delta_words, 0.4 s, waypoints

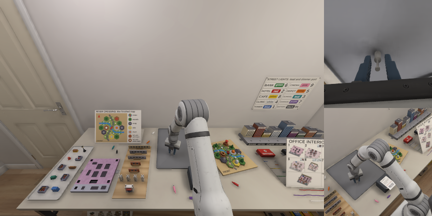R 80 726 568, 0 100 0, 94 0 -35, 26. Base. Camera 770, 0 50 87, 100 0 0

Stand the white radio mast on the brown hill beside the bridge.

R down 8 tipaway 0 B500500500
